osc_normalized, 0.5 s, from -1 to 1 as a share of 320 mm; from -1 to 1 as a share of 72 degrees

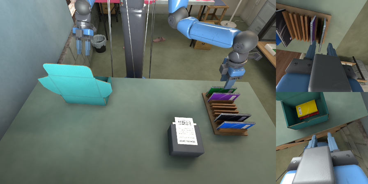R 295 -201 980, 57 0 -82, 0 -100 0, 38. L 352 556 960, -3 21 -98, -99 -15 -1, 40. Base. Camera 861 214 1455, -60 -11 -80, -19 98 1

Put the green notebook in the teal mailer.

[0.000, 0.000, 0.000, 0.000, 0.000, 0.000, 0.20, 0.012, 0.009, -0.149, -0.006, 0.002, 0.021, 0.49, 0.000, 0.000, 0.000]
